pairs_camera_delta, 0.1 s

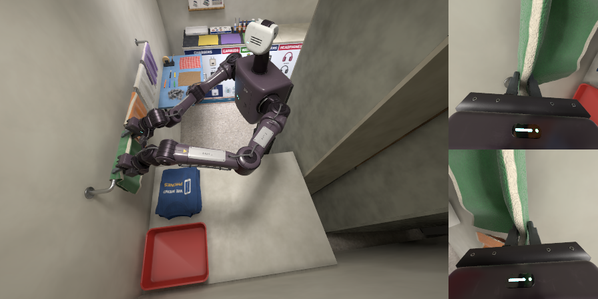R -465 -62 777, -87 34 36, -48 -41 -78, 19. L -443 94 682, -87 34 35, 48 41 78, 18. Base. Camera 1212, -2 -52 -85

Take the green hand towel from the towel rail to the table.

R: position x=-3 y=+0 z=+1 rotation rx=+0.1 ry=+0.0 rz=+0.0 grip=-5 | L: position x=-2 y=+1 z=+2 rotation rx=+0.0 ry=+0.1 rz=-0.1 grip=-5 | base forward=+0 left=+0 turn_left=+0.0
